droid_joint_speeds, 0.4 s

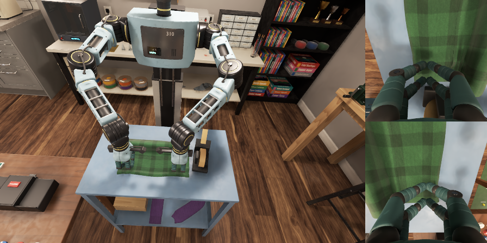R joints 81 15 -105 57 -88 71 -138, 572 -104 38, 0 0 -100, 100 1 0, 0, tips 19 -6 130, 19 6 131, -19 6 130, -19 -6 130. L joints 84 17 -109 60 -85 69 -137, 567 116 38, 0 0 -100, -100 0 0, 0, tips 18 9 130, 19 -6 130, -19 -7 130, -19 8 130. Torso joints 757. Base. Camera 921 107 696, -69 2 -73, -4 100 6

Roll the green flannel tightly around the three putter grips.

[-0.12, -0.17, 0.01, -0.35, 0.01, -0.05, -0.20, 0.68, 0.000, -0.052, 0.005, 0.000, 0.060, 0.011, 0.000, 0.060, 0.007, 0.000, -0.061, 0.011, -0.12, -0.15, 0.01, -0.32, 0.02, -0.04, -0.11, 0.69, 0.000, 0.032, 0.002, 0.000, -0.038, 0.002, 0.000, -0.042, 0.002, 0.000, 0.039, 0.002, 0.000, 0.000, 0.000, 0.000]
